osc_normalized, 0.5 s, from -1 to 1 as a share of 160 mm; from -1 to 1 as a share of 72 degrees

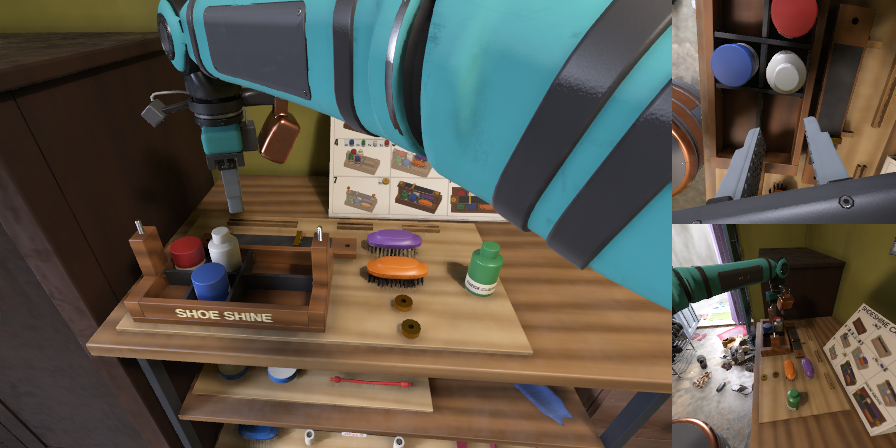R 471 694 983, 0 0 -100, 79 62 0, 36. Camera 97 366 1245, 77 32 -55, 38 -92 -1

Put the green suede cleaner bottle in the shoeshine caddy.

[0.274, -0.809, 0.027, 0.000, 0.001, 0.010, 0.13]
